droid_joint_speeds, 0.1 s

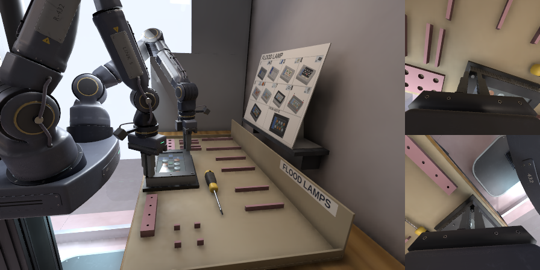R joints -52 41 -32 132 7 20 145, 299 -88 65, 0 0 -100, -80 59 0, 8. L joints 11 47 31 108 -59 52 -107, 434 116 65, 0 0 -100, 24 -97 0, 18. Torso joints 532. Base. Camera 369 -672 365, 15 94 -30, 99 -15 2

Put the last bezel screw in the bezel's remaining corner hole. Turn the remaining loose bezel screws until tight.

[0.15, -0.07, 0.17, -0.01, -0.39, 0.02, -0.58, 0.84, -0.10, -0.04, -0.12, 0.00, 0.09, -0.06, 0.90, 0.81, -0.003, 0.000, 0.000, 0.00]
